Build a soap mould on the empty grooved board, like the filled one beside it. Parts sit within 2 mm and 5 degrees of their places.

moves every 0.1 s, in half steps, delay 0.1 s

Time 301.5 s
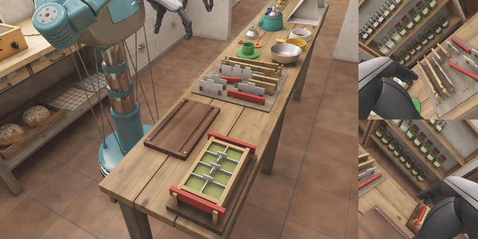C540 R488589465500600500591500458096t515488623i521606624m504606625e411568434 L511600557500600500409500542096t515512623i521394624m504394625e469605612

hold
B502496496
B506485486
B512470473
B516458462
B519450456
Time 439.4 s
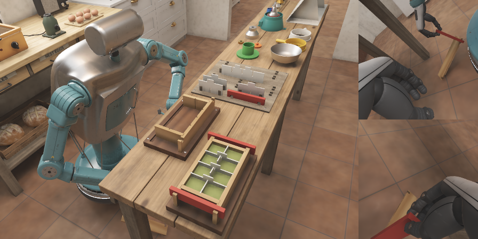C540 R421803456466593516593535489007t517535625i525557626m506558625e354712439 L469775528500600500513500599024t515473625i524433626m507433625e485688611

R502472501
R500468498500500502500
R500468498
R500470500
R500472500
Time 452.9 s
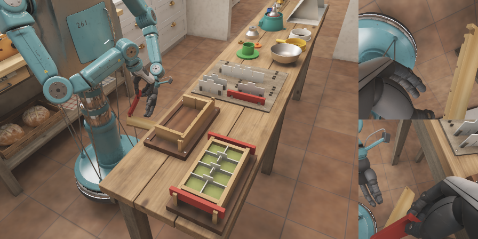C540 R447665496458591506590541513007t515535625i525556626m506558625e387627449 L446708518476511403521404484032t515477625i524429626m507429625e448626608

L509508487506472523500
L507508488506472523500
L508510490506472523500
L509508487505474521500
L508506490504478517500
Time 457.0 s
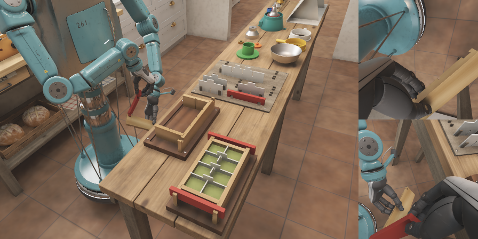C540 R447665496458591506590541513007t515535625i523556626m506557625e387627449 L453714501510523403557419486008t515465625i525442626m506442625e451630592

hold
Lt501484495i498510497
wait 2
R502500501499500504500
R505502503500498508500e522488497
R509504504499496515500e537480493
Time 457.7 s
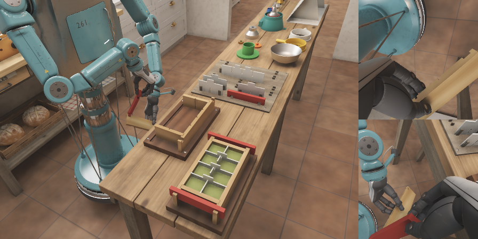C540 R447665496456590505589543513007t515535625i523556626m506557625e387627450 L453714501510524403557419486007t515464625i525443626m506442625e451630592

R513506503498496517500e542480502
R511506503497498515500e534484506
R507502502498498511500e527484502
R505498503499498506500
R506494501e515488492
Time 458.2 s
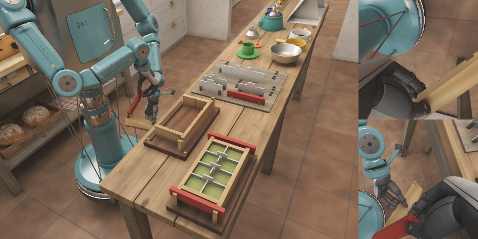C540 R449666497445584503583554515007t516535625i523556626m506557625e396623449 L453714501510524403556419486007t515464625i525443626m506441625e451630592

R508490498
R510486498
R512482499
R514478499e518484491
Re514486490
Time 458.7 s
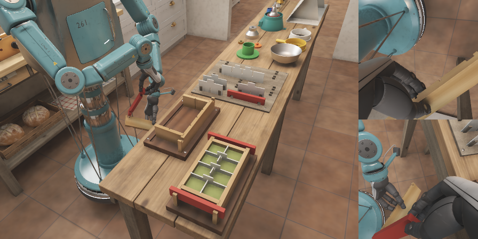C540 R451662497445584503583554515007t516535625i523556626m506557625e399620449 L453714501510523403557419486007t515464625i525443626m506441625e451630592

R504496499t502517495
hold
hold
R497488497500502498500t502518494i499489496e503490485
R493474489499502496500e505480468
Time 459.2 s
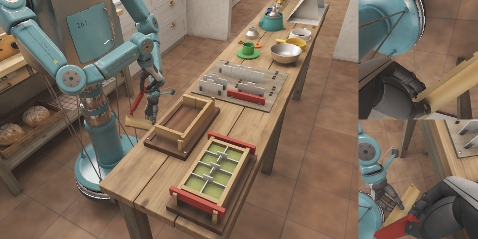C540 R452661497445584503583554515007t515534625i523555626m506557625e401618448 L453714501510523403556419486007t515464625i525443626m506441625e451630592

R490460478499502494500e502468450
R486450468500504490500e495468446
R483438455499504486500 L500500500
R478432442498506484500
R477430430498506482500
